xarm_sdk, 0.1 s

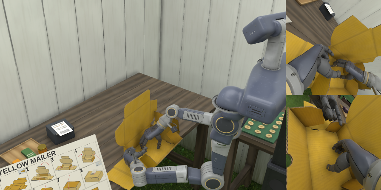R 513 75 817, 1 0 -100, 59 81 0, 59, tips 15 10 125, 21 87 125, 4 83 125, -12 82 122, -27 81 111. L 510 192 891, 22 -97 -9, -92 -23 32, 43, tips 15 -5 124, 15 -84 125, 6 -44 75, -10 -40 66, -22 -39 60. Base. Camera -273 1141 1904, 54 -68 -50, -78 -62 0
right.set_servo_cartesian([512.9, 74.7, 817.2, 179.9, 0.6, 143.6])
right.set_gripper_position(527)
right.move_thumb(14.5, 10.2, 124.5)
right.move_index(21.5, 86.7, 125.3)
right.move_middle(3.6, 82.6, 125.1)
right.move_ring(-12.3, 82.3, 122.0)
right.move_little(-26.8, 80.9, 111.3)
left.set_servo_cartesian([509.9, 192.2, 890.8, 105.9, -70.4, -2.5])
left.set_gripper_position(383)
left.move_thumb(15.2, -5.3, 124.0)
left.move_index(15.5, -83.5, 125.4)
left.move_middle(6.2, -43.5, 74.6)
left.move_ring(-9.9, -40.3, 66.2)
left.move_little(-21.7, -39.2, 59.8)
base.move(0.0, 0.0, 0.0)

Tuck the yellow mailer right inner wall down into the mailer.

right.set_servo_cartesian([510.1, 71.5, 799.4, 180.1, 0.2, 143.7])
right.set_gripper_position(392)
right.move_thumb(15.5, 18.4, 124.6)
right.move_index(21.5, 84.7, 125.3)
right.move_middle(3.2, 83.8, 126.1)
right.move_ring(-12.3, 82.2, 122.1)
right.move_little(-27.8, 84.9, 109.3)
left.set_servo_cartesian([511.3, 192.1, 885.8, 105.0, -69.3, -1.8])
left.set_gripper_position(425)
left.move_thumb(15.2, -5.4, 124.0)
left.move_index(11.5, -93.7, 123.8)
left.move_middle(6.2, -43.7, 74.8)
left.move_little(-21.5, -39.2, 59.9)
base.move(0.1, 0.0, 0.0)
